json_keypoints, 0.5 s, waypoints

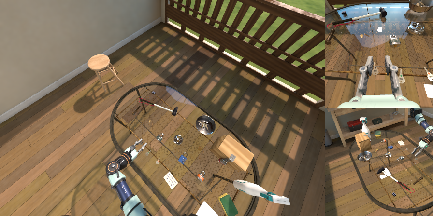R 156 188 57, 78 27 -56, 33 -94 1, 31. Base. Camera 231 50 842, 21 34 -92, 85 -53 0
{"arm": {"points": [61.3, 156.0, 123.6, 147.2, 212.2, 56.6, 163.8, 164.5, 56.8]}, "base": [0.0, 0.0, 0.000]}

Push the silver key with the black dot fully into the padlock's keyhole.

{"arm": {"points": [44.8, 162.6, 82.9, 129.6, 220.4, 15.8, 146.9, 173.0, 15.7]}, "base": [-0.1, 0.1, 0.000]}
